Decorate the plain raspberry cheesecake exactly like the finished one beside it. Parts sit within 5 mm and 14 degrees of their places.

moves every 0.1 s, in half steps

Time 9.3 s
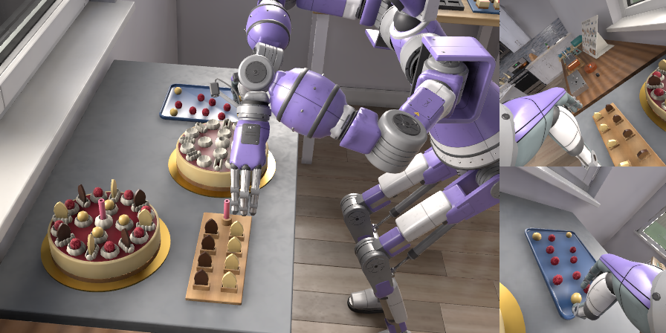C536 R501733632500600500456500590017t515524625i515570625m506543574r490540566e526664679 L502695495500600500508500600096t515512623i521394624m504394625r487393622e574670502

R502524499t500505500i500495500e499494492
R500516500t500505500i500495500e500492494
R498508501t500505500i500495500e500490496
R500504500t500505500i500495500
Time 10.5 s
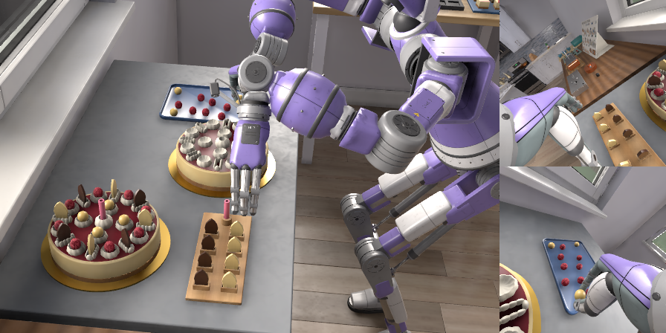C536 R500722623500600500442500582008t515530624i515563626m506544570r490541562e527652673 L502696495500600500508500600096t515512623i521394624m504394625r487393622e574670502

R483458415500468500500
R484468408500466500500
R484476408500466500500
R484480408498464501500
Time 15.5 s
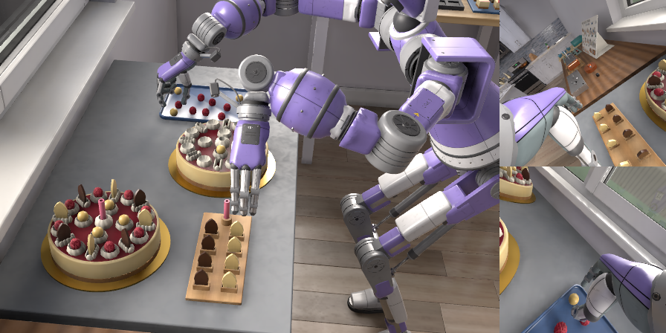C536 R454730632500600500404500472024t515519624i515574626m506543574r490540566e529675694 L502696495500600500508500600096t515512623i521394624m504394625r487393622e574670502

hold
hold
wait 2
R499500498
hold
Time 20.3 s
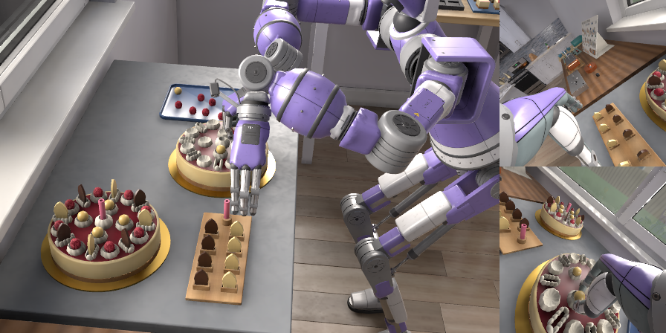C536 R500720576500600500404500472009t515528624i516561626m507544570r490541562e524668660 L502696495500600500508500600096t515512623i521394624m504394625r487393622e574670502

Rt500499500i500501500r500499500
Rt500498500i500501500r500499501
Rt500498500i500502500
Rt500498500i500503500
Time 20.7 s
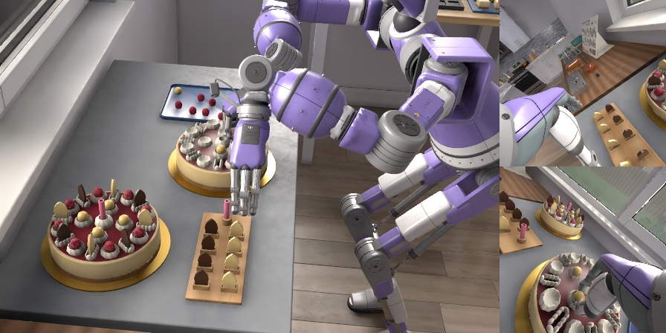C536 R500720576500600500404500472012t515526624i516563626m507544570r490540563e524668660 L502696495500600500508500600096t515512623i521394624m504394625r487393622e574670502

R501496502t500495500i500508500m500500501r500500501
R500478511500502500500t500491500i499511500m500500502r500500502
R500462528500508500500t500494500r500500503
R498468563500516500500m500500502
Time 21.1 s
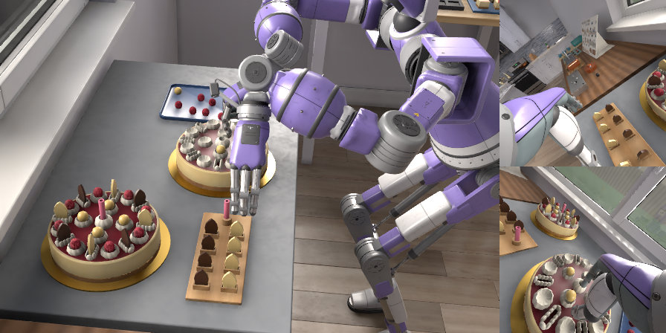C536 R500715581500600500403500476025t515519624i515574626m507544572r490540565e525665662 L502696495500600500508500600096t515512623i521394624m504394625r487393622e574670502

R499486592500524500500m500500502
R497498606500526500500m500500502
R498508608500526500500
R499512605502528499500t500501500e515498578
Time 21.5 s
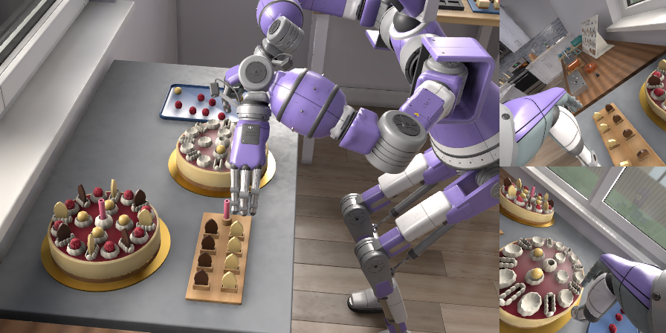C536 R500715604500600499400500496025t515519624i515575626m507543574r490540566e526665679 L502696495500600500508500600096t515512623i521394624m504394625r487393622e574670502

R500514607502528499500e520500580
R499516605502526499500e524504581
R497520606502526499500
R499524603502526499500
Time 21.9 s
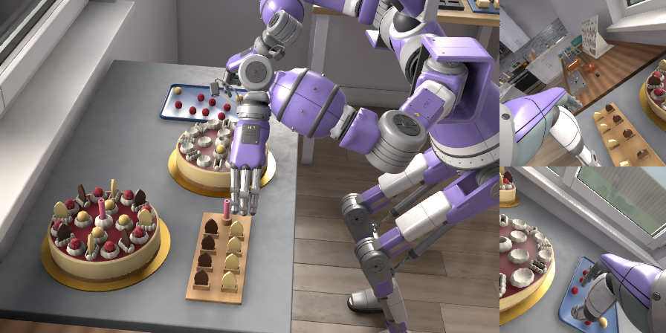C536 R500718628499600500401500516025t515519624i515575626m507544574r490540566e531665697 L502696495500600500508500600096t515512623i521394624m504394625r487393622e574670502

R500526601499526498500
R499530603500526500500
R498532597502526499500
R499536577502522499500
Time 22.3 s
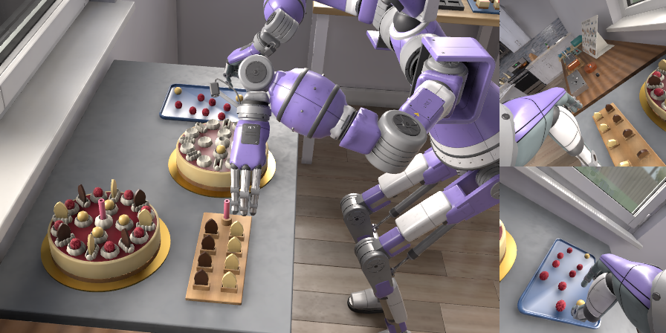C536 R499725649500600500406500535025t515519624i515575626m507544574r490540566e540670713 L502696495500600500508500600096t515512623i521394624m504394625r487393622e574670502

R499538554500516500500
R500526528
R499508509
hold
hold
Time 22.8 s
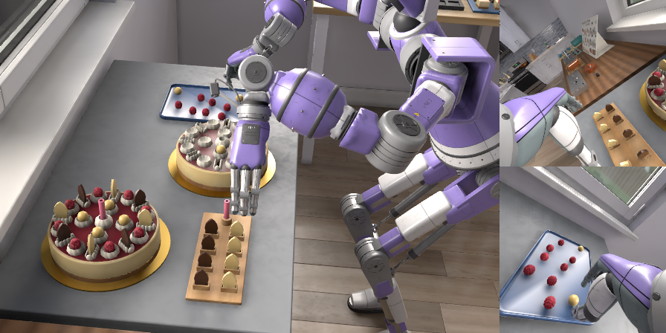C536 R499730655500600499408500540024t515519624i515575626m507544574r490540566e544673717 L502696495500600500508500600096t515512623i521394624m504394625r487393622e574670502

R499512498t500505500i500494500
R499524498
R500528500t500505500i500493500
R500524500t500504500i500493500
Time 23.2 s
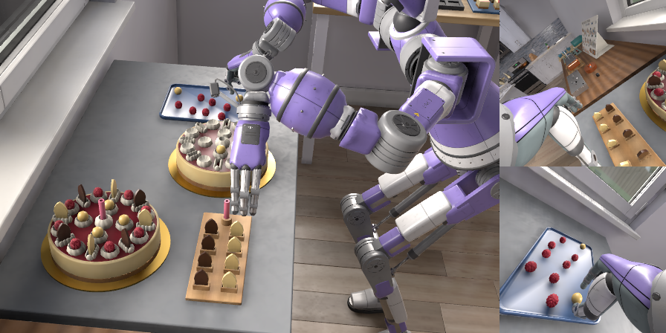C536 R499734654500600500408500540017t515524624i515569626m507544574r490540566e543675717 L502696495500600500508500600096t515512623i521394624m504394625r487393622e574670502

R502516499t500504500i500493500
R500508500t500504500i501493500
Rt500504500i501493500
Rt500501500i500496500
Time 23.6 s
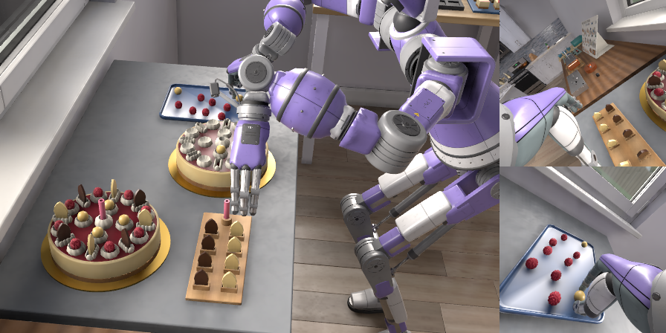C536 R499736654500600500408500540010t515528625i516561626m507544574r490540566e543676717 L502696495500600500508500600096t515512623i521394624m504394625r487393622e574670502

Rt500504499i500495498m500500499r500500499
R501496497m500500497r500501498
R499472492t500507499i501494499r500500497e495482493
R497446480i501494499m500500497r500501498e488470485
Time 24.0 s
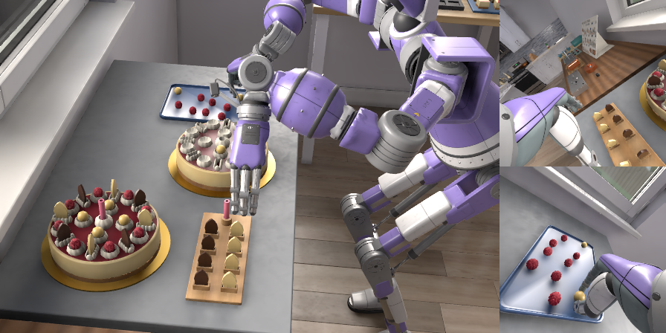C536 R499733654500600500408500540009t515528625i515560626m507544572r490540564e543674716 L502696495500600500508500600096t515512623i521394624m504394625r487393622e574670502

R494440451500496500500e471468464
R491444424502492499500
R487450404502492499500
R488464400500494500500
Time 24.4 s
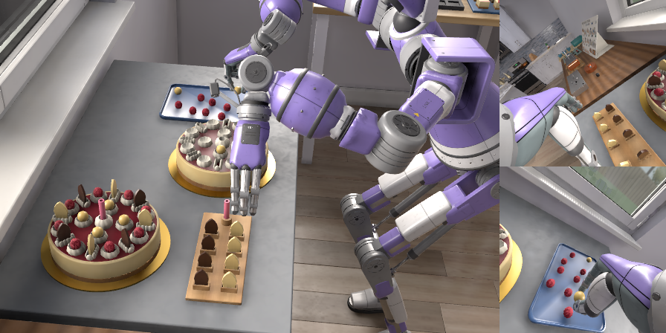C536 R497721639500600500407500536008t514528625i516560626m507544570r490541563e534668704 L502696495500600500508500600096t515512623i521394624m504394625r487393622e574670502

R486472396500492500500t502506499r500500499
R486474394500492500500
R487478394498492501500
R487482392498492501500
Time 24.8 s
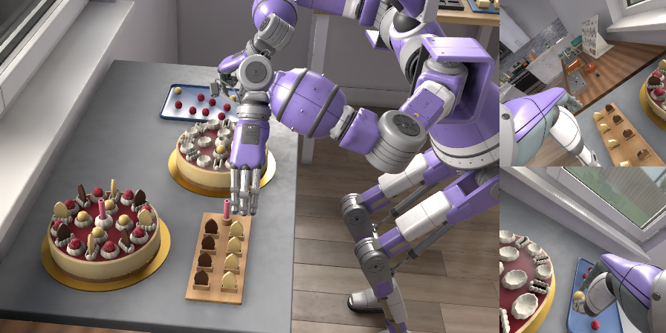C536 R494715615500600500405500530009t516528625i516560626m507544570r490541562e526665683 L502696495500600500508500600096t515512623i521394624m504394625r487393622e574670502

R488488395498492501500
R487494394498492501500
R487502411501492502500
R492508433
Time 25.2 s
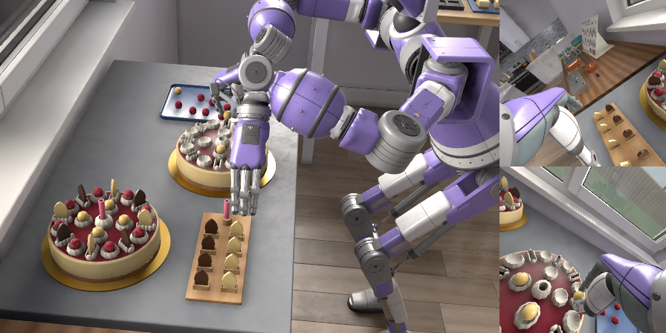C536 R492714593500600501403500524009t516528625i516560626m507544570r490541562e525664662 L502696494500600500508500600096t515512623i521394624m504394625r487393622e574670502

R495508465498498501500
R498504490
hold
hold
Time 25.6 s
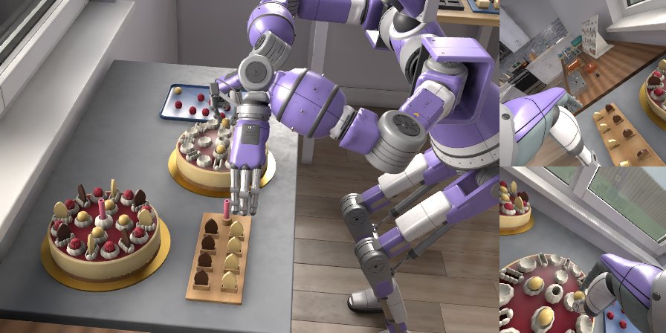C536 R491715588500600500403500524009t516528625i516560626m507544570r490541562e525665658 L502696495500600500508500600096t515512623i521394624m504394625r487393622e574670502

hold
hold
R496512501
R494522500
R496522500
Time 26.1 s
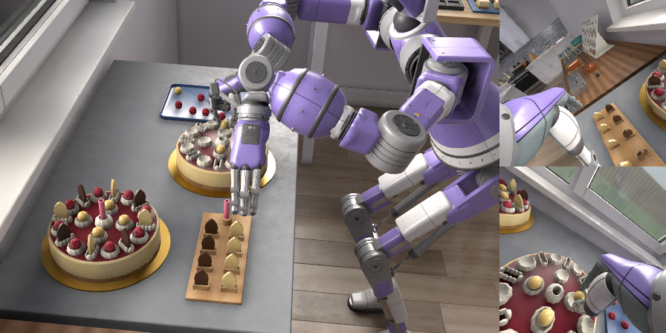C536 R490717588500600500403500524009t516528625i516560626m507544570r490541562e525666658 L502696495500600500508500600096t515512623i521394624m504394625r487393622e574670502

R500518500
R500510500
R500504500
hold
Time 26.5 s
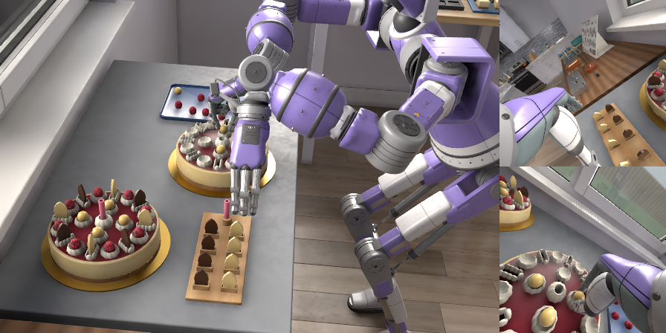C536 R490720588500600500403500524009t516528625i516560626m507544570r490541562e525667658 L502696495500600500508500600096t515512623i521394624m504394625r487393622e574670502

hold
Rt500505499i501496499
R498502501t500502500i500499500
Rt500499500i500501500
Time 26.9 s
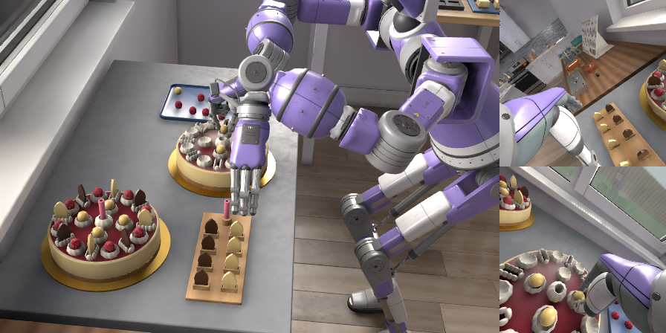C536 R490720588500600500403500524009t515528625i516560626m507544570r490541562e525668658 L502696495500600500508500600096t515512623i521394624m504394625r487393622e574670502

Rt500499500
Rt500498500i499502500
R501496502t500498500i499502500
R496478512500504500500t500495499i499507499m500500501r500500501
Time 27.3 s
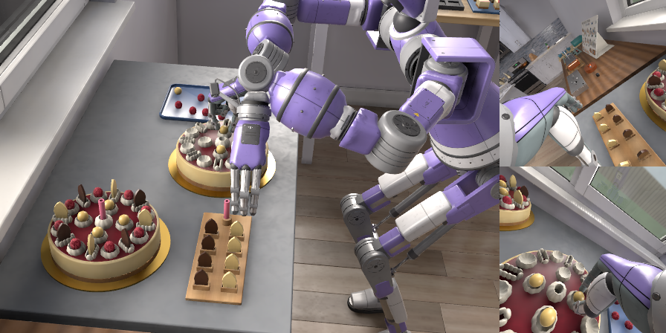C536 R490720588500600500403500524012t515526625i515562626m507544570r490541562e525667658 L502696495500600500508500600096t515512623i521394624m504394625r487393622e574670502

R487460528500510500500t500491499i500512499m500500502r500499502
R471468558500520500500i500511499r500499503
R456486587500530500500t500497500m499500502
R450500600500534500500t500501500m499500502r500500502
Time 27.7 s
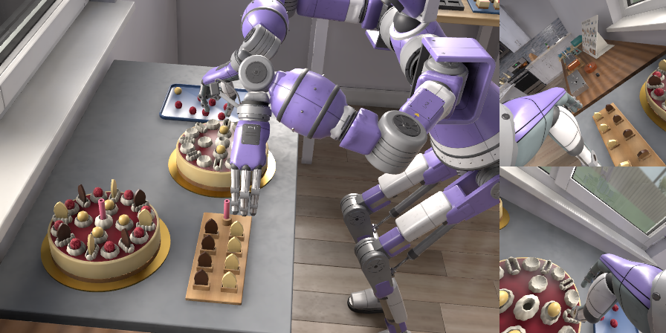C536 R484714601500600500407500538026t515518624i515574625m506544572r490540565e525664665 L502696494500600500508500600096t515512623i521394624m504394625r487393622e574670502

R451506598500532500500m500500502
R451512598502532499500
R453514597502532499500m500500501
R452516599500534500500
